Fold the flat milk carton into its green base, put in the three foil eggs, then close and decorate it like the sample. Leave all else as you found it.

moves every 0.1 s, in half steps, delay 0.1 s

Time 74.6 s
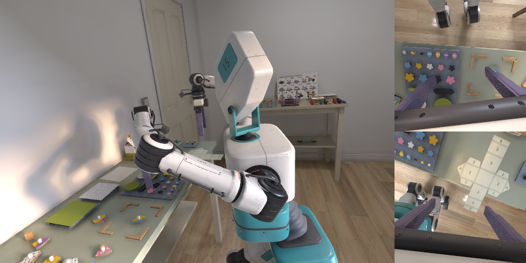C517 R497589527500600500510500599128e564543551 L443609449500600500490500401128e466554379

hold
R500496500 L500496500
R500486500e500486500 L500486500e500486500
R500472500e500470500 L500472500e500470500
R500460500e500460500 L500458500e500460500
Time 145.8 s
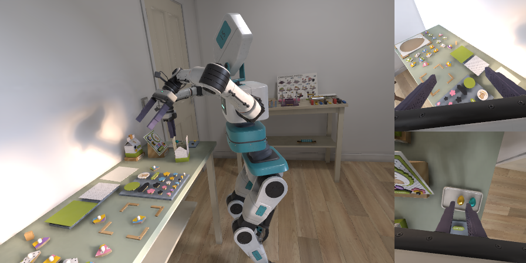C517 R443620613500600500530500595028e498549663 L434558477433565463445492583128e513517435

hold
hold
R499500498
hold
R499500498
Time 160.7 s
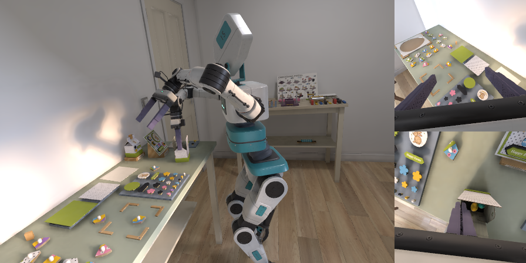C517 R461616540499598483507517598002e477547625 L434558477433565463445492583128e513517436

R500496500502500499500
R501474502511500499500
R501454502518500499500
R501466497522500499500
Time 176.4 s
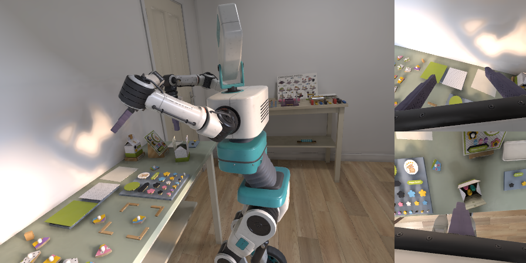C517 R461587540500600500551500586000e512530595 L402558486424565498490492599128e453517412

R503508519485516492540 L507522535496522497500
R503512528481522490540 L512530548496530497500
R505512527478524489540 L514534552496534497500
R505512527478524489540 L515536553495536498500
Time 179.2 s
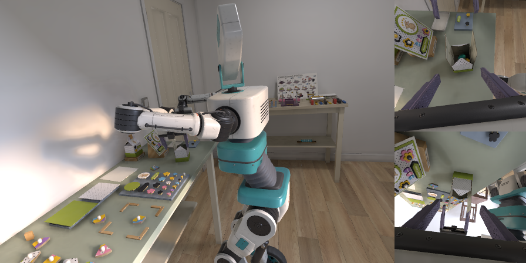C517 R463598573495557418600500494104e542561622 L460609531502582558600501496106e440538421

hold
hold
L500498500
R498502496 L500504504
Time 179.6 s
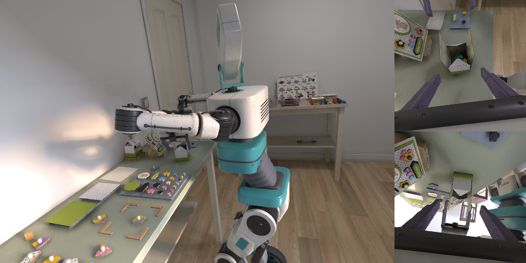C517 R463598573495557418600500494104e542561622 L461612533504582557600500493106e439540424

R498508479 L501524518
R496518459500502500500 L502548533
R496526446 L503566548500502500500
R496528441499502498500 L503572553e489534572
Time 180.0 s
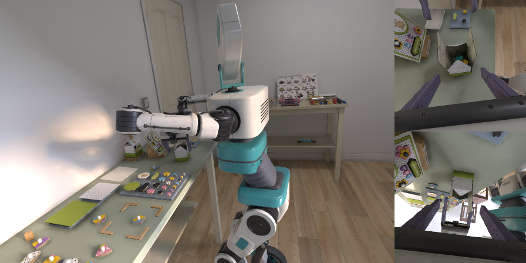C517 R463600569494557418600500493104e542562622 L461617537504582557600500493106e438542429

R497526443 L504562546
R497522452 L502546533500500500500
R498512471500502500500 L501524518
R500504491
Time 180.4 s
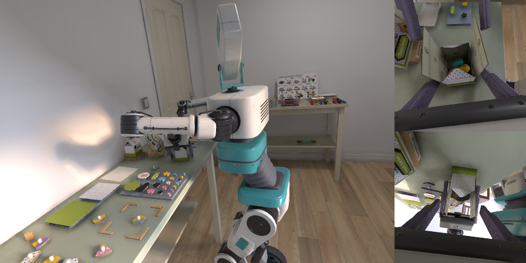C517 R462606557494557418600500493104e541565621 L462630547504582557600500492106e436549441

hold
L500498500500500500467
hold
hold
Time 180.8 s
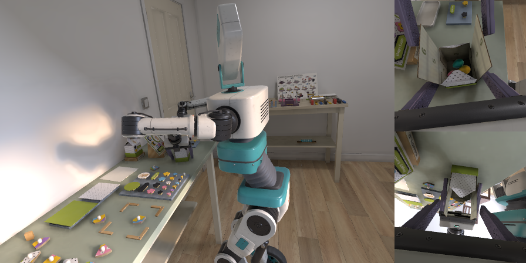C517 R462607555493557418600500492104e541565621 L462631547505582557600500492106e436550442

hold
hold
hold
R500500500500500500460
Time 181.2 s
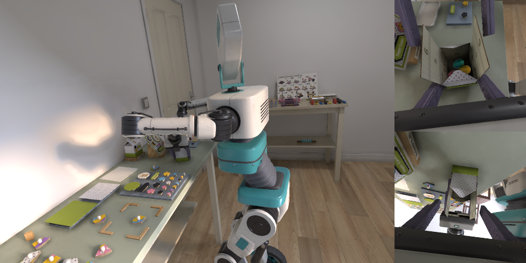C517 R462607556493557418600500492104e541565621 L462631547504582557600500492075e436550442

R500500500500500500460
R500500500500500500460
hold
R500500500500500500460
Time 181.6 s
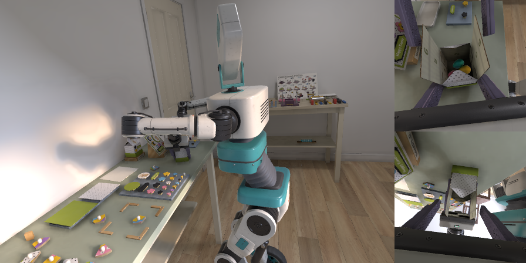C517 R462607556493557418600500492096e541565621 L462631547505582557600500492075e436550442

R500500500500500500460
R500500500500500500490
R500500500500500500490
R500500500500500500490
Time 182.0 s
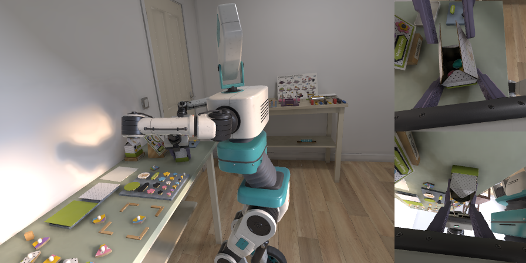C517 R462607556493557418600500492037e541565621 L462631547505582557600500492075e436550442

R500500500500500500490
R500500500500500500490
R500500500500500500490
R500500500500500500490
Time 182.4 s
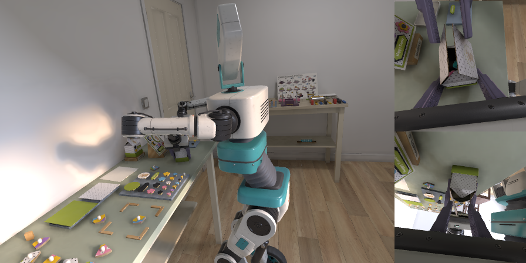C517 R462607556493557418600500492029e541565621 L462631547505582557600500492076e436550442

R500500500500500500490
R500500500500500500464
hold
hold
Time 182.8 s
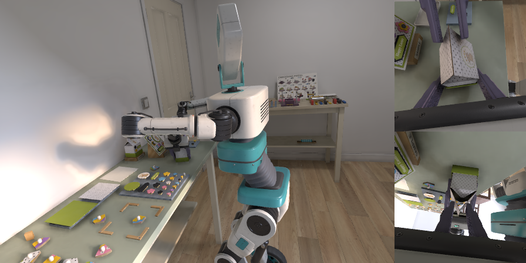C517 R462606556493557418600500492019e541565621 L462631547505582557600500492076e436550442

hold
hold
hold
L500500500500500500530
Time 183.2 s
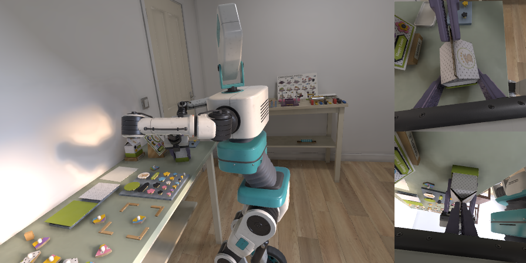C517 R462606556493557418600500492005e541565621 L462631547505582557600500492076e436550442

hold
hold
hold
hold
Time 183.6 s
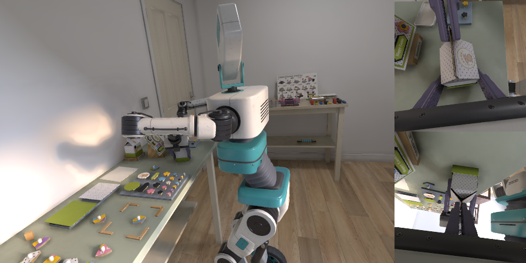C517 R462606556493557418600500492005e541565621 L462631547505582557600500492088e436550442

R500500500500500500497
L499486489
L497460470
R500500500500500500509 L496434454
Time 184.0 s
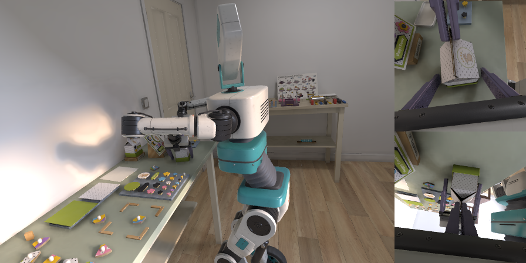C517 R462606556493557418600500492005e541565621 L462630547505582557600500492106e436549441

L495418444e515450426
L481430444500496500460
L482464467500494500460
L492492489499496498460
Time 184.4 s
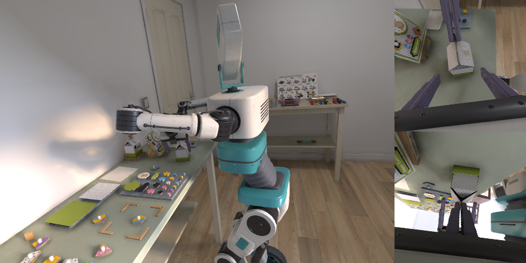C517 R462606556493557418600500492005e541565621 L459615535503582558600500494106e438541426

L498500501500500500460
L498500501500500500460
hold
hold
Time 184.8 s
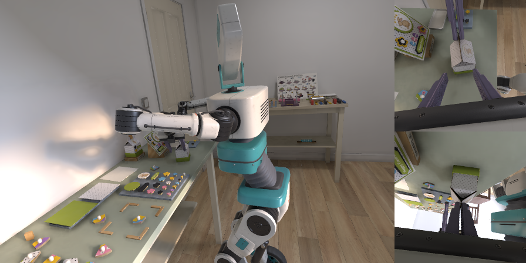C517 R462606556493557418600500492005e541565621 L458614534503582558600500495066e439540424

hold
hold
L476490481500492500500
L447482460500482500500
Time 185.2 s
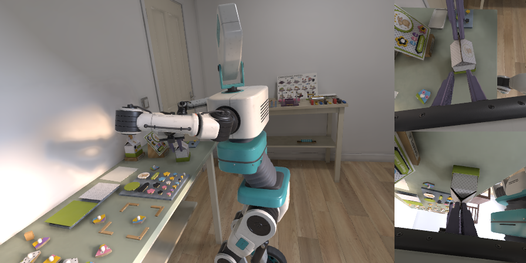C517 R462606556493557418600500492005e541565621 L458614534503582557600500495032e439541424

L420486452501474502500
L404500452501468502500
L398506450501466502500e518508449
L400508445498464501500e518506457
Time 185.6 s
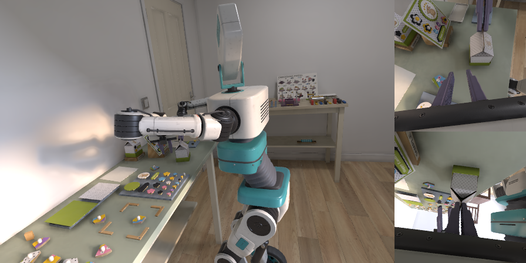C517 R462606556493557418600500492005e541565621 L443611525492581558599500513032e442542412

L406506439498462501500e519508458
L412506434501462502500e522510456
L421504429501462502500
L428506425499462503500
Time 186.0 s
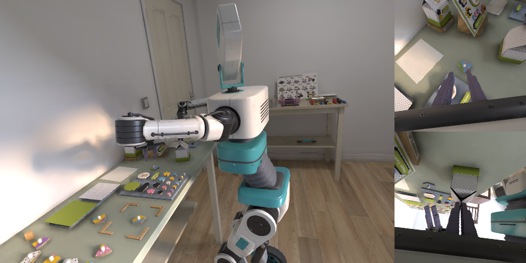C517 R462606556493557418600500492005e541565621 L422613511476581553592501540032e447544402

L433506422499462503500
L439506419501462502500
L442504418501462502500
L442506418499462503500e524512469
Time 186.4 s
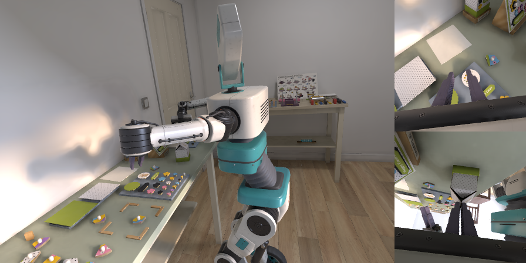C517 R462606556493557418600500492005e541565621 L408614494461581545577501564032e453548392

L440506418499462503500e521510475
L439504419501462502500e520506478
L437506420500464500500
L436506423501464502500
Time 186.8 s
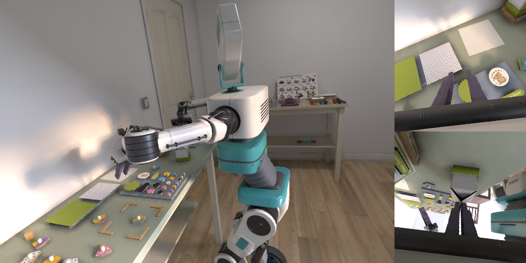C517 R462606556493557418600500492005e541565621 L395615476449580532555502583032e458551386

L434506424501462502500
L433506422499462503500
L433504425499462503500
L433506427500462500500
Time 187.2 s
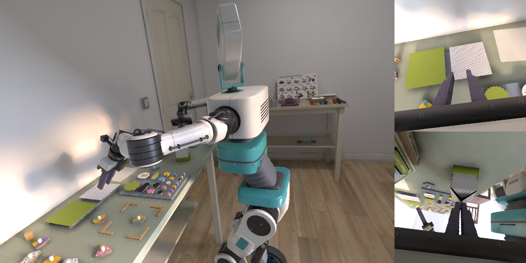C517 R462606556493557418600500492005e541565621 L380617459441579517530501595032e459552384

L431504426501462502500e484492517
L431506426499462503500
L431504426499462503500
L433506425501462502500
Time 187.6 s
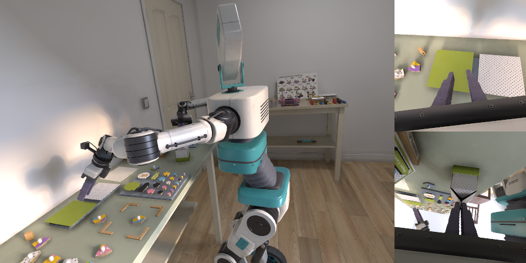C517 R462606556493557418600500492005e541565621 L366618443438579500502501600032e456551387

L433506425501464502500
L431504426499464503500
L429504427499462503500e464494551
L433508429501464502500
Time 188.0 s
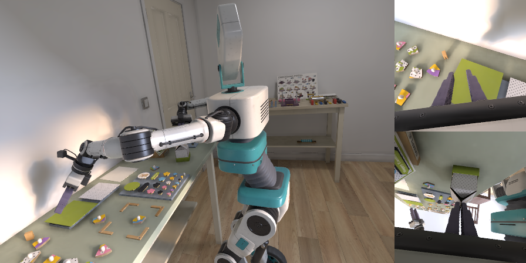C517 R462606556493557418600500492005e541565621 L351619426440578484474501597032e451552394

L444514446501474502500
L458522464499484503500
L477516483
L493506495
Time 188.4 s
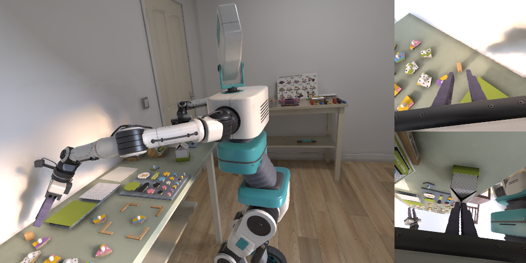C517 R462606556493557418600500492005e541565621 L339622414444578472455500589032e444553405

L498498501500500500500
L500500500
hold
hold
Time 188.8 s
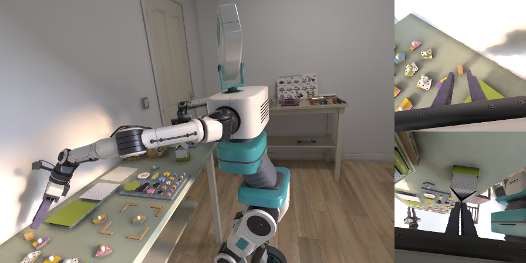C517 R462606556493557418600500492005e541565621 L337623413444578471454500589032e443553406

hold
L486518494500504500500
L473534487500508500500
L468540487
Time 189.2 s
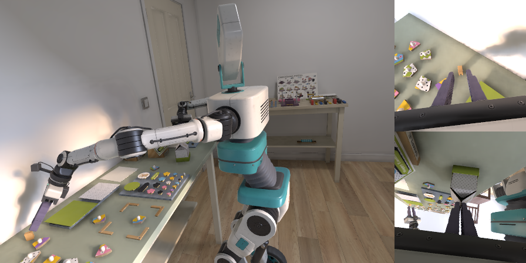C517 R462606556493557418600500492005e541565621 L336625412444578472456500590032e443554406

L474536489
L486522494
hold
L499498498
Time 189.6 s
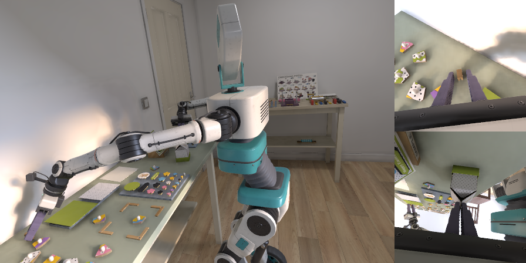C517 R462606556493557418600500492005e541565621 L331632410443578473458500591032e440560412

L499498498500500500478
hold
hold
hold
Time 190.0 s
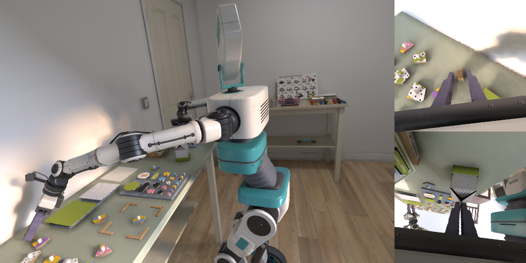C517 R462606556493557418600500492005e541565621 L331631410443578473457500591030e440560412

hold
hold
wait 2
L501468502
L504438507500504500500
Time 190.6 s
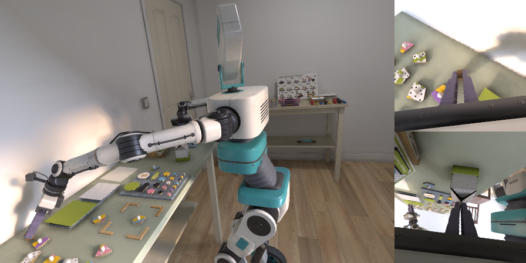C517 R462607556493557418600500492005e541565621 L331631410443578473458500591013e440560412

L526436531500514500500
L552454558500524500500
L567470573500530500500e538472435
L570482580500534500500e536480444
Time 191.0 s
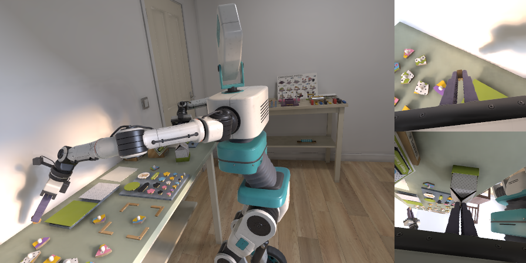C517 R462606556493557418600500492005e541565621 L338618419440577481469500595013e445553403

L572488584500536500500
L574488583501536497500
L574486583501536497500
L575486585500536500500
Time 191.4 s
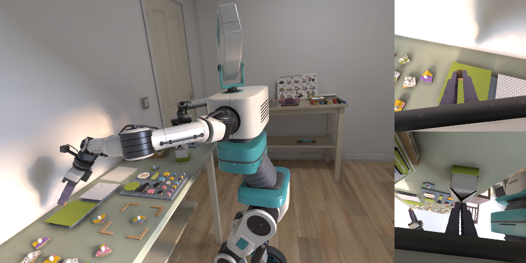C517 R462606556493557418600500492005e541565621 L354615437437578497495500600013e452550392

L575486585500536500500
L575486585501534497500
L574486583501534497500e510492490
L574486583499536498500
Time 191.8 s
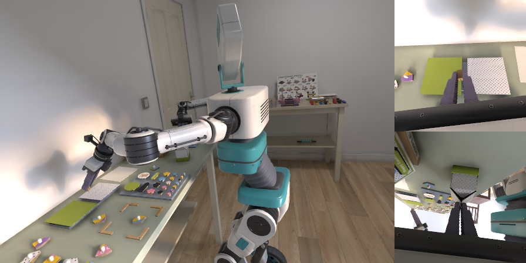C517 R462606556493557418600500492005e541565621 L370612455438577513521500598013e457551387

L577486584502536499500
L577486584502536499500
L574486583499536498500
L573486586499536498500e488484516
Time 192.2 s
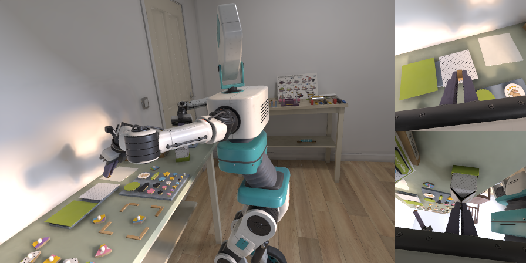C517 R462606556493557418600500492005e541565621 L387608473444577529546500589013e458550386

L571486587502536499500e487480518
L571484587502534499500
L571486587499534498500
L571486589500536500500
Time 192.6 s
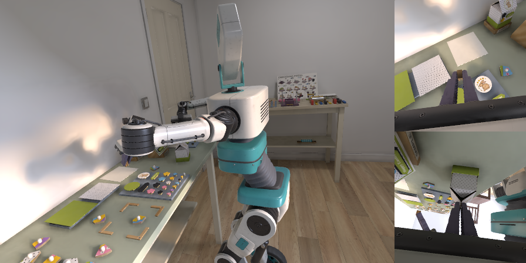C517 R462606556493557418600500492005e541565621 L402605492453578542568501574013e454547391

L568484588502536499500
L570484588502536499500e475476547
L571484587500536500500e476472552
L574484583500536500500e476478553
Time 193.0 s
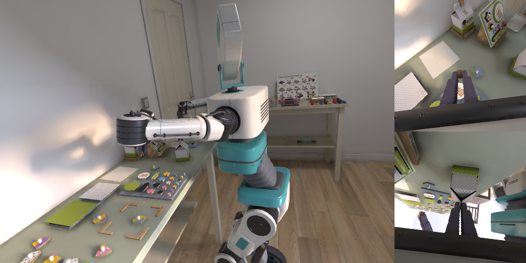C517 R462606556493557418600500492005e541565621 L417602512466578553585501553013e448542400

L577484579502536499500e479482554
L580484577502536499500e480482556
L583484574500534500500e482482560
L586486572500534500500e484484563
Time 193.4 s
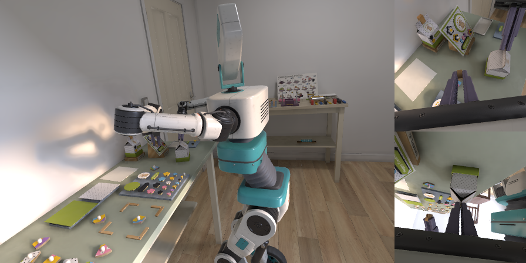C517 R462606556493557418600500492005e541565621 L434598529482578560596501528013e443538412

L589484568502534499500e487486561
L589484564501534497500
L585488561500532500500
L578496556500528500500
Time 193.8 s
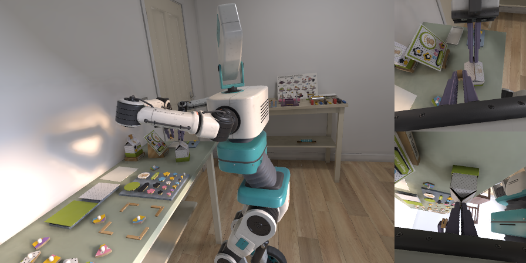C517 R462606556493557418600500492005e541565621 L453595544498578562600500504013e440534426

L550518534502518499500
L519536515502508499500
L504530503
L500510500
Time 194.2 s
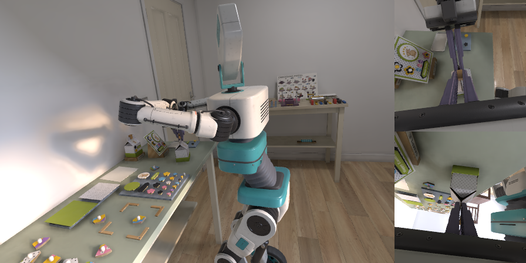C517 R462606556493557418600500492005e541565621 L462599550505578562600500492013e439536436

hold
hold
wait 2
L500504500
L500508500
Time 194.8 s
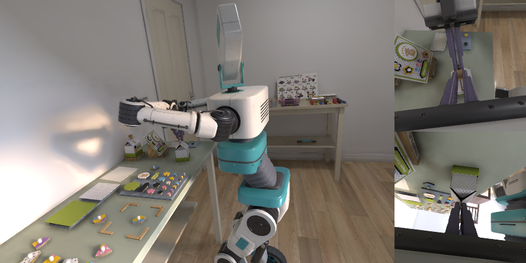C517 R462606556493557418600500492005e541565621 L462600550505578563600500492013e438536436

L500510500
L500510500e501498502
L500512500e501496502
L500510500
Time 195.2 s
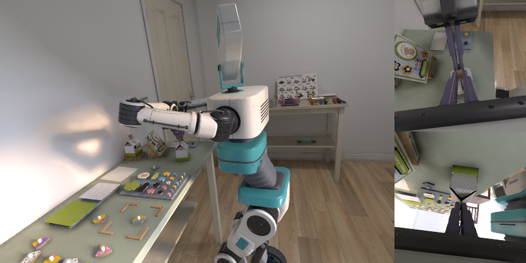C517 R462606556494557418600500492005e541565621 L462602550505578563600500492013e438537437

L500510500
L502512499
L502512499
L500512500
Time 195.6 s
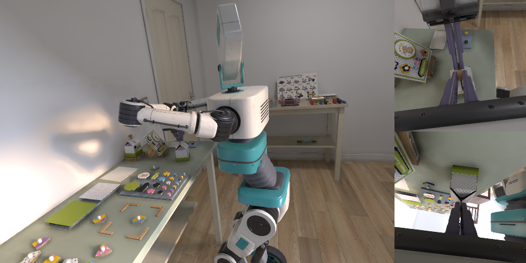C517 R462607556494557418600500492004e541565621 L462604550504578563600500493013e438537437

L501508502
hold
L500504500
hold
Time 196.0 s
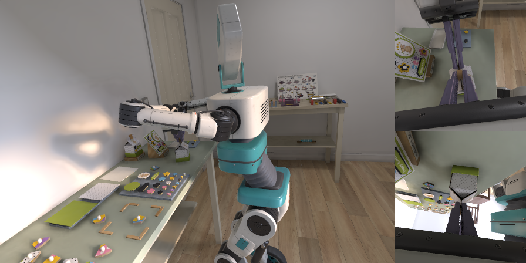C517 R462607556494557418600500492005e541565621 L462605550505578563600500492013e438538437

L500502500
hold
R500500500500500500525 L500502500500500500515
hold
hold
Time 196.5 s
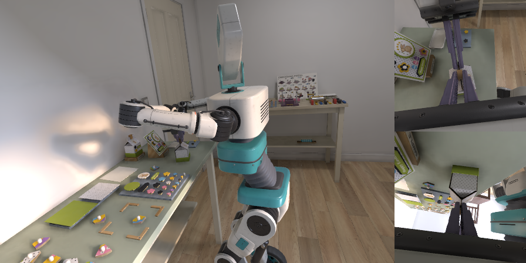C517 R462606556494557418600500492004e541565621 L462605550504578563600500492013e438538437

hold
hold
hold
R501490515 L500480500
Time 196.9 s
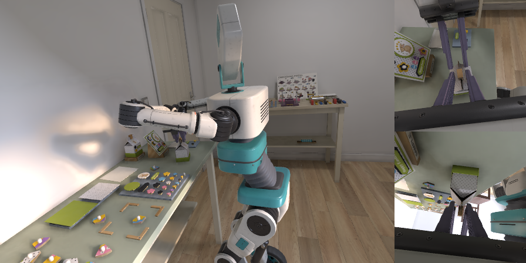C517 R462606556494557418600500492030e541565621 L462606550505578563600500492028e438538437

R503470544 L500446500500502500500
R507468564508504498497 L501436502497510504540
R514484572520508494500 L501454502493522508540
R519504569527512490500 L503478501490530510540
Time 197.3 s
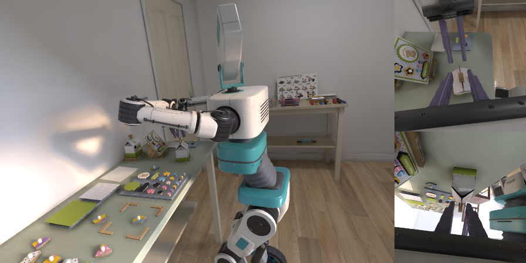C517 R463602564493559420600499491030e543563622 L462597550506578562599501489048e439535436

R520518562531516490500 L503492501489534513528
R520524558535516488500 L505498502489534513500
R520524558535514488500 L503498501489534513500
R520524558535514488500e517472502 L502498499489534513500
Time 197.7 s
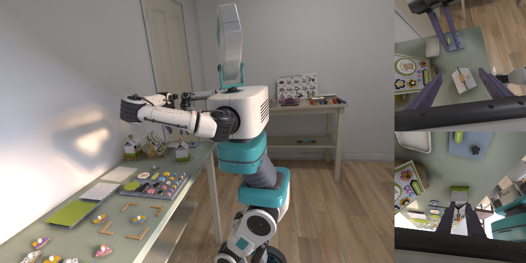C517 R467605578490576436598495479027e549557624 L463594550512584553594508466096e439535441

R520522558535516488500 L502498499490536515500
R521520557533516489500 L500498500490536515500
R521520557533516489500 L501498502489534513500
R522522558535514488500 L501498502489534513500
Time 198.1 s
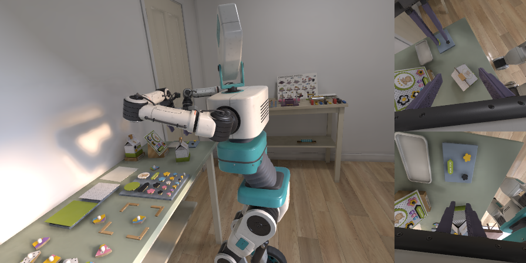C517 R471609590491590458594494467027e552552624 L463593550516589542580513441096e439535448

R522520558535514488500 L500498500490534515500
R521518557533516489500 L499498498489534513500
R521518557533516489500 L499496498489534513500
R520524550529514491500 L500498500490534515500
